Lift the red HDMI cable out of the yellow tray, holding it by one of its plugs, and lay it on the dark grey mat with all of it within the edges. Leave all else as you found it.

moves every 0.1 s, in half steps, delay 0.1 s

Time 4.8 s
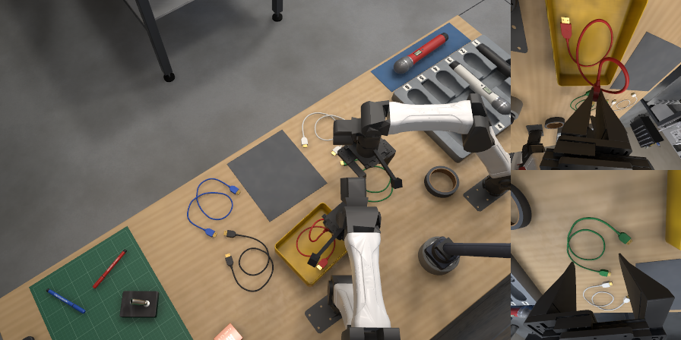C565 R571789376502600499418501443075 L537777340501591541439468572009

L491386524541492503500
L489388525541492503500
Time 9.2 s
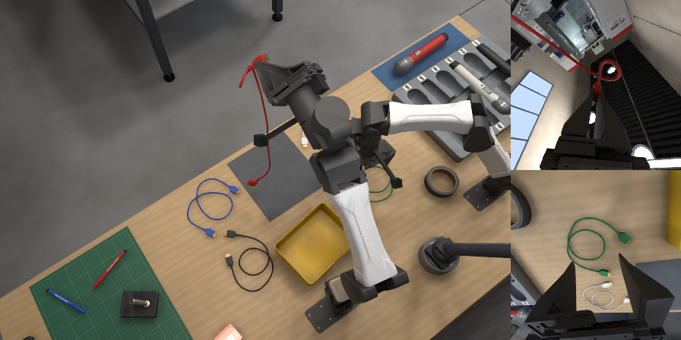C565 R571789376502600499418501443075 L494665385457475587454423455009

hold
hold
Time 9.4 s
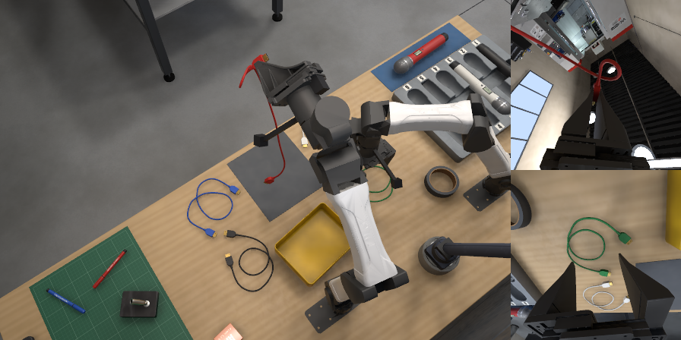C565 R571789376502600499418501443075 L494665385457475587454423455009

hold
hold
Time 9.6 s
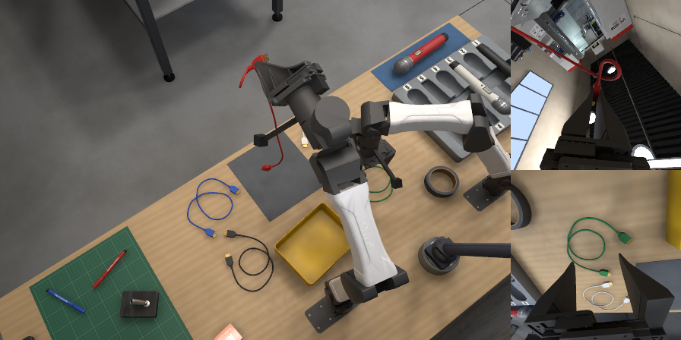C565 R571789376502600499418501443075 L494665385457475587454423455009

hold
hold
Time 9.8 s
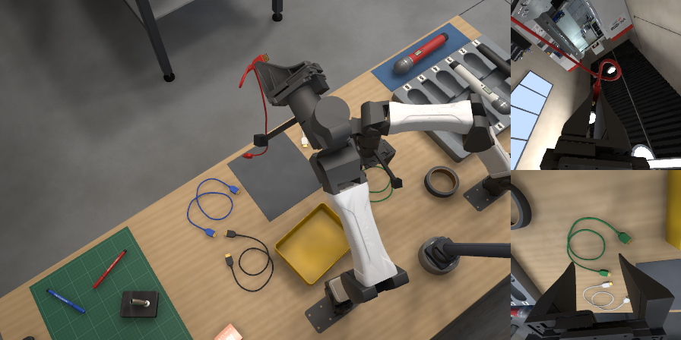C565 R571789376502600499418501443075 L494665385457475587454423455009

hold
hold
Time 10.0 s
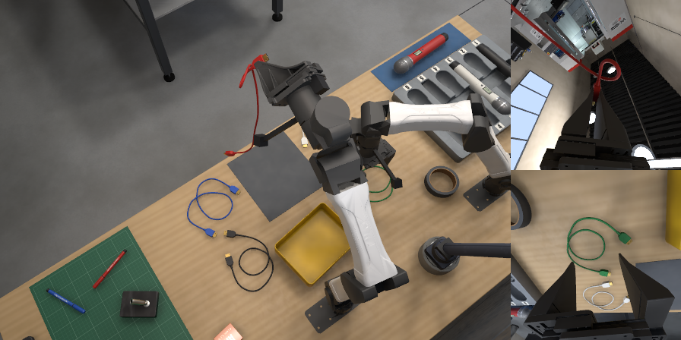C565 R571789376502600499418501443075 L494665385457475587454423455009

hold
hold
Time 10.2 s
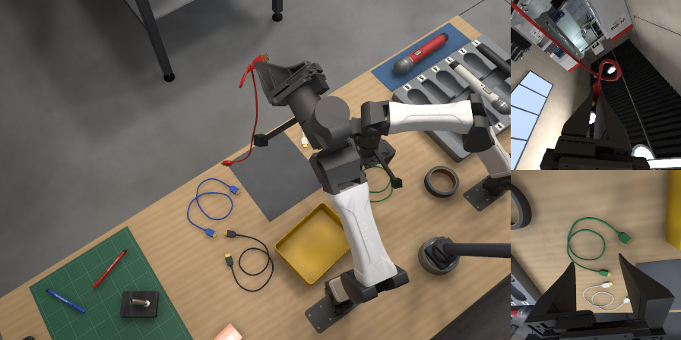C565 R571789376502600499418501443075 L494665385457475587454423455009

hold
L502506499500500500500
